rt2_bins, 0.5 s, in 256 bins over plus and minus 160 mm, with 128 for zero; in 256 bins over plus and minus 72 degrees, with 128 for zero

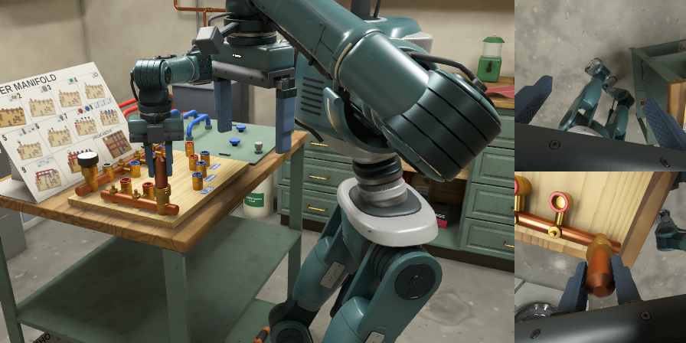R 430 -63 986, 0 0 -100, -100 0 0, 28. L 270 309 1186, 0 1 -100, 58 -82 0, 110. Base. Camera 340 953 1399, -11 -92 -39, -99 12 0

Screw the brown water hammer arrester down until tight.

0 128 128 128 128 128 128 156 128 128 128 128 128 128 0 128 128 128
